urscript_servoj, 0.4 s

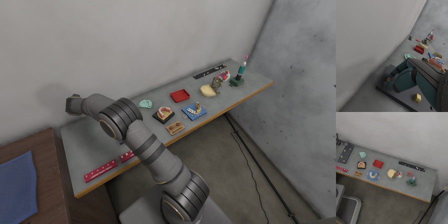R joints -11 47 5 72 -53 66 143, 624 13 28, 41 -5 -91, -8 -100 1, 3, tips 14 27 105, 14 50 106, 5 37 57. Torso joints 456. Base. Head -39 48. Camera 1 109 608, 52 -43 -74, -63 -78 0
servoj([-0.2002, 0.8156, 0.0872, 1.2564, -0.9279, 1.1448, 2.4913])
rq_move(245)
set_thumb([0.014, 0.027, 0.105])
set_index([0.014, 0.050, 0.106])
set_middle([0.005, 0.037, 0.057])
set_torso([0.456])
set_base([0.000, 0.000, 0.0000])
set_head([-0.6823, 0.8303])

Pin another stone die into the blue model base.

servoj([-0.1982, 0.8011, 0.0895, 1.2494, -0.9214, 1.1590, 2.4723])
rq_move(255)
set_thumb([0.013, 0.036, 0.102])
set_index([0.015, 0.040, 0.102])
set_middle([0.005, 0.037, 0.054])
